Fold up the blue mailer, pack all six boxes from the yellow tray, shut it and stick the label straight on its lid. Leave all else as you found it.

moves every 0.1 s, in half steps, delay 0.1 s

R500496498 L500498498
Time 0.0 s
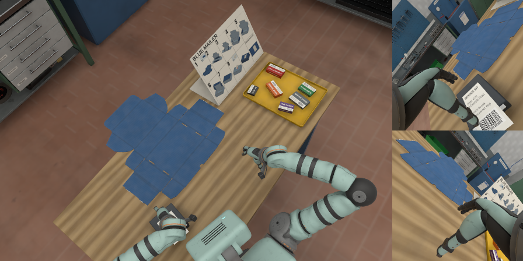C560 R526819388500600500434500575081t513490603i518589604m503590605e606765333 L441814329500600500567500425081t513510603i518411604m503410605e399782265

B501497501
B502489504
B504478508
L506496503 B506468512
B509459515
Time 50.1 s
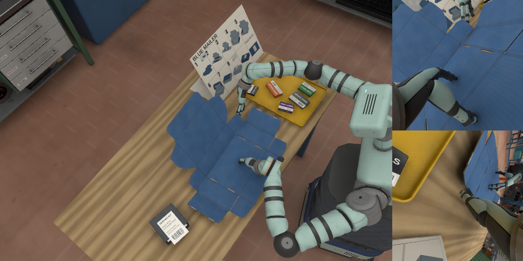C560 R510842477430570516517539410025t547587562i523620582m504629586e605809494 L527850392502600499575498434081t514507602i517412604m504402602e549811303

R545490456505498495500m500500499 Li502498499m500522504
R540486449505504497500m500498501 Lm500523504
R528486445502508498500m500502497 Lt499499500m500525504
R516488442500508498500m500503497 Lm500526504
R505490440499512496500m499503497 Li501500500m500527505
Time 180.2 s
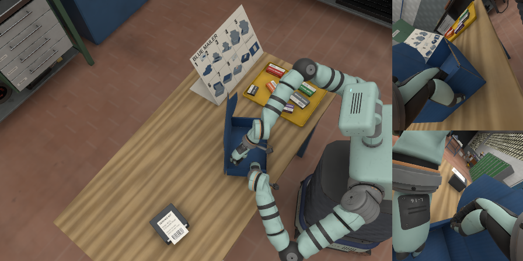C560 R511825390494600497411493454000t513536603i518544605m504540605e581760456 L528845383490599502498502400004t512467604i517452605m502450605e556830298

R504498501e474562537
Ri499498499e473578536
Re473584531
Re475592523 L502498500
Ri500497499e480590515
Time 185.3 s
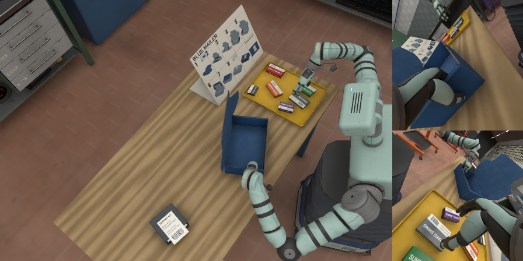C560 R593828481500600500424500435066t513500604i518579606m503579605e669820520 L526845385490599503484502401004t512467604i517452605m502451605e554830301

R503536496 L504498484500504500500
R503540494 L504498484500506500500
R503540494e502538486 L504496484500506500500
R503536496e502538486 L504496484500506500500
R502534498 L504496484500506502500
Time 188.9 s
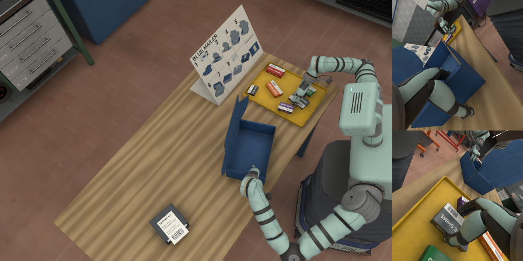C560 R593849480500600500424500435050t513509604i518571605m503572605e673836513 L527845377491599504474502403060t513497605i518424605m503424605e557829296

L501446496
R500482500 L501422494e481458503
R502456500 L501412492
R499444494 L498418486504500501500
R490446482500496500500e466458525 L496432475508498503500
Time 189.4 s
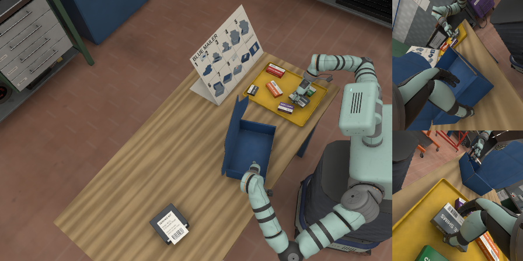C560 R593845480500600500424500435050t513509604i518571605m503572605e672833515 L527830376490599504474501403060t513497605i518424605m503424605e553820296

R478452469500492500500e448456527 L489444462514494504500
R464454452500488500500e429444528 L485452451520492505500
R453456437498482500500 L484456443525492508500
R444460425498480502500 L483460439529490510500
R441464421498480502500e385440510 L483466439529488510500e535530467
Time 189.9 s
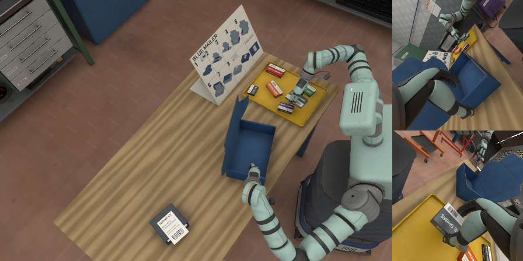C560 R586833472500600501430501429050t513509604i518571605m503571605e656817522 L523816368486598516479513403060t513497605i518424605m503424605e559815287

R437468420498480502500e371474496 L484470443527490510500
R436474422498482502500e364504478 L486480456521492507500
R440480423500482502500 L492486471516494504500
R446488426499484504500 L499490482508496503500
R449494432497486504500 L501494492
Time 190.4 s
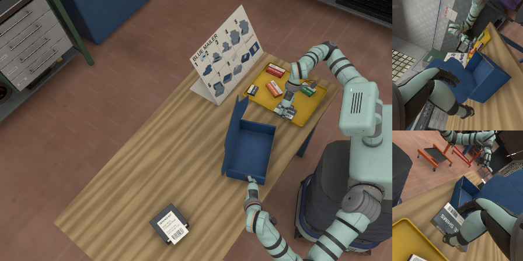C560 R568825448501600501445501416050t513509604i518571605m503571605e622809519 L518808353475589538486536408060t513497605i518424605m503424605e567822280

R453496435498488502500
R451498434498490502500
R449500432498490502500e422520440
R449500432500490502500e426518437
R449498432499490504500
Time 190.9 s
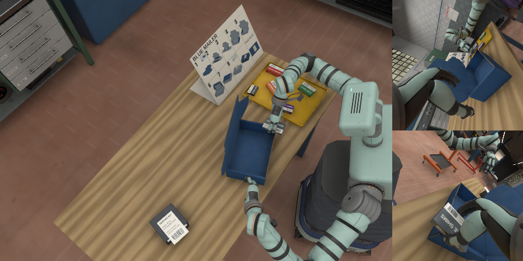C560 R553825430501600500455501411050t513509604i518571605m503571605e599812506 L518808352474588539486536408060t513497605i518424605m503424605e568822280

R451498432499490504500
R453500435500490502500
R455500437500490502500t500517498
R456500439498492502500
R456500441498492502500
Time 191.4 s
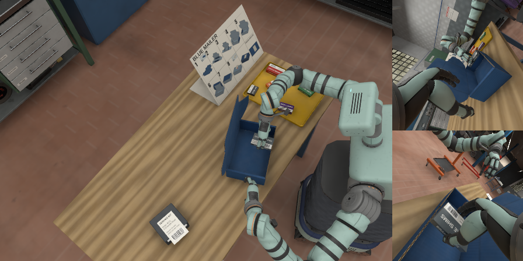C560 R539825412501600501464501407050t513509604i518571605m503571605e583812488 L518808352474589539486536408060t513497605i518424605m503424605e568822280

R459500446500492502500
R465500450499494504500
R470500455499494504500
R473500462500494502500e482504445
R482498471500496502500
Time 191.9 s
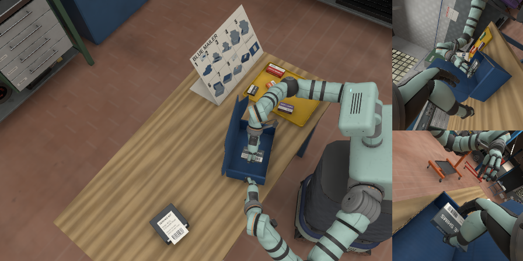C560 R528826397501600500470500405050t512509604i518571605m503571605e574811472 L518808352474588539486536408060t513497605i518424605m503424605e568822280

R494498487
R500498498
hold
hold
hold
